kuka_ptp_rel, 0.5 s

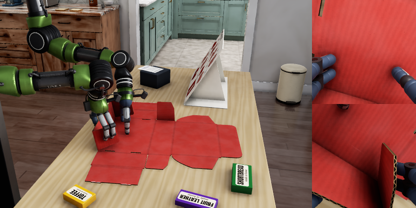R joints -18 -3 94 33 -99 70, 405 -65 43, 13 -4 -99, 63 -77 12, 60, tips 0 -39 137, 12 39 138, -12 38 138. L joints -14 0 85 37 -69 109, 462 62 19, 0 1 -100, 23 -97 -1, 81, tips 0 50 145, 12 -49 147, -12 -49 147. Torso joints 719. Base. Camera 669 -1036 600, -8 91 -41, 100 9 0

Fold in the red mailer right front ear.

R: PTP_REL {A1 -2.92, A2 -2.19, A3 1.84, A4 1.86, A5 10.43, A6 13.18}
R: GRIP(58.6)
R: SET_index({index_x 0.0, index_y 1.1, index_z -0.4})
R: SET_middle({middle_x 0.0, middle_y -1.3, middle_z -0.2})
L: PTP_REL {A1 -0.03, A2 0.06, A3 -0.06, A4 0.00, A5 0.02, A6 0.02}
L: GRIP(87.5)
L: SET_thumb({thumb_x 0.0, thumb_y 1.2, thumb_z -0.1})
L: SET_index({index_x 0.0, index_y -1.3, index_z 0.5})
